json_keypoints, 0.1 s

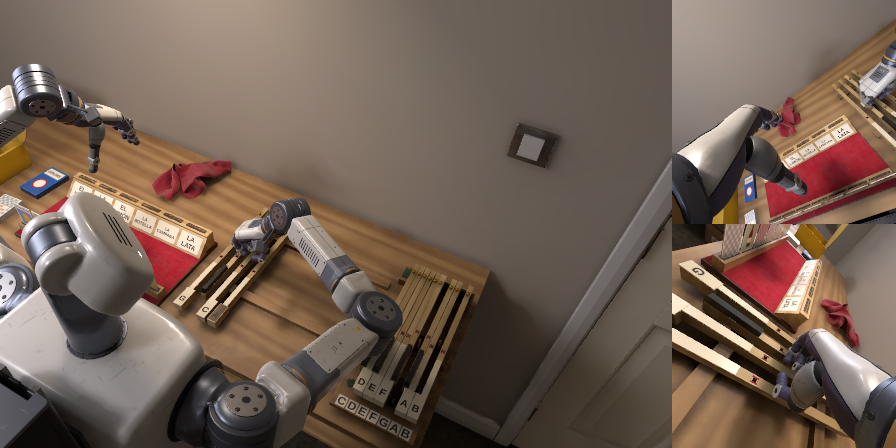R 533 89 29, 0 2 -100, 0 100 2, 5, tips 18 32 106, 18 62 108, 6 43 74, -9 40 66, -22 39 59. L 420 343 330, 0 0 -100, -100 0 0, 96, tips 15 12 123, 21 -106 124, 4 -106 125, -13 -107 122, -28 -104 102. Base. Camera -186 -459 1031, 65 29 -70, 46 -89 6
{"right": {"points": [533.1, 87.6, 149.4, 532.7, 76.9, 29.3, 532.7, 102.0, 29.7], "thumb": [17.7, 32.2, 106.1], "index": [17.9, 61.6, 107.6], "middle": [6.3, 43.1, 74.0], "ring": [-9.5, 40.2, 66.0], "little": [-21.7, 39.0, 59.1]}, "left": {"points": [419.8, 342.8, 450.2, 361.7, 342.7, 330.3, 477.7, 342.7, 330.1], "thumb": [15.1, 12.0, 123.1], "index": [21.1, -105.7, 124.2], "middle": [4.0, -106.2, 125.3], "ring": [-12.5, -106.9, 121.6], "little": [-28.1, -104.4, 102.2]}, "base": [0.0, 0.0, 0.000]}

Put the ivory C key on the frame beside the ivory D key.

{"right": {"points": [533.1, 87.5, 149.3, 532.7, 79.4, 29.2, 532.7, 99.4, 29.5], "thumb": [17.7, 37.2, 106.1], "index": [18.9, 56.6, 107.6], "middle": [6.3, 43.2, 74.2], "ring": [-9.5, 40.2, 66.1], "little": [-21.5, 39.3, 58.4]}, "left": {"points": [420.0, 342.7, 450.1, 361.8, 342.6, 330.2, 477.8, 342.7, 330.0]}, "base": [0.0, 0.2, 0.000]}
